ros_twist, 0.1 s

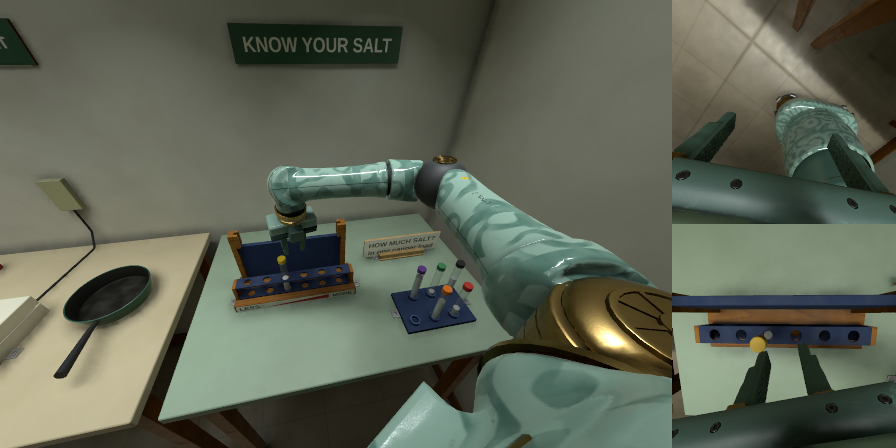R 548 -235 1005, 20 -4 -98, -24 -97 -1, 34. L 278 239 761, 0 0 -100, 0 -100 0, 110. Base. Head -38 37. Camera 125 -53 1419, 63 -49 -60, -61 -79 0

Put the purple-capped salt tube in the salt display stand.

right_twist: {linear: {x: -0.147, y: -0.173, z: -0.002}, angular: {x: 0.00, y: 0.00, z: 0.00}}
right_gripper: {position: 0.034}
left_twist: {linear: {x: 0.000, y: 0.000, z: 0.000}, angular: {x: 0.00, y: 0.00, z: 0.00}}
left_gripper: {position: 0.110}
cmd_vel: {linear: {x: 0.000, y: 0.000}, angular: {z: 0.00}}
head: {pan: 0.00, tilt: 0.00}
